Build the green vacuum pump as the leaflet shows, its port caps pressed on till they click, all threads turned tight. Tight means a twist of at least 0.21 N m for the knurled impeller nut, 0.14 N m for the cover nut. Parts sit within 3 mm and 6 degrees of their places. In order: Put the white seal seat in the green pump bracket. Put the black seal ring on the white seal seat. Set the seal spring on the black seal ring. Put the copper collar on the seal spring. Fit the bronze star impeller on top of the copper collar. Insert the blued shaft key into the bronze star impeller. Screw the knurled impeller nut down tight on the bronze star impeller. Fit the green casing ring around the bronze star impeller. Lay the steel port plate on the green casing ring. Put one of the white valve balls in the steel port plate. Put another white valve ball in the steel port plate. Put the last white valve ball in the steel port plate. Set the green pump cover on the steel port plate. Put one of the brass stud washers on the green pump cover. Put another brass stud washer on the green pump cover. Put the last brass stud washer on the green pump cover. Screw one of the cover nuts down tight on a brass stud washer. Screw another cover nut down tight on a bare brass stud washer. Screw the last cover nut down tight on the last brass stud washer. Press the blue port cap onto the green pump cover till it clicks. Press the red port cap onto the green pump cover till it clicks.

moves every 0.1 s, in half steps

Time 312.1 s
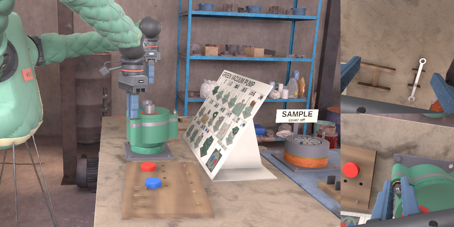C513 R474567512500600500458500591013e429464404 L481552610500600500482500598110e436510727

R497496505500574500504
R497496503500520500500
R498496499500458500500
R500496500500410500500e514530490
R501496496500388500500
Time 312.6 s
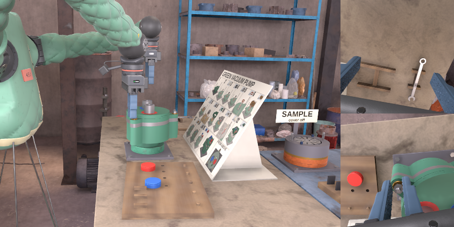C513 R474567512500600500460500591017e429464405 L481552610500600500482500598110e436510727

R501498496500382500500
R503498497500380500500e514532490
R504498499500382500500
R504498499500382500500
R504496501500380500500e516524497
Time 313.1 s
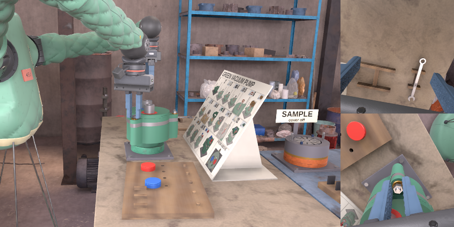C513 R476567511500600500401500511017e429471401 L481552610500600500482500598110e436510727

R505496503500382500500
R505498503499390498491e517522501
R501498504499426498500
hold
R496496501500494500500
